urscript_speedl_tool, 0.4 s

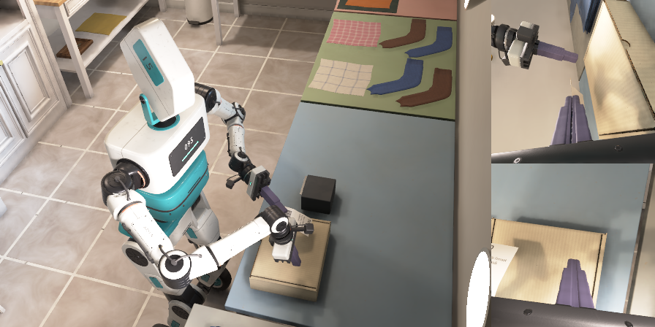R 70 1329 920, 24 96 11, -25 17 -95, 0. L 37 1298 1106, 57 17 -80, -21 98 6, 0. Base. Camera 1452, -5 69 72, 100 7 0

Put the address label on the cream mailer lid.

speedl(in_tool([0.000, 0.000, 0.000, 0.00, 0.00, 0.00]), a=5) # right
rq_move(255) # right
speedl(in_tool([0.072, 0.004, 0.058, 0.00, 0.00, 0.00]), a=5) # left
rq_move(255) # left
set_base([0.000, 0.000, 0.000])
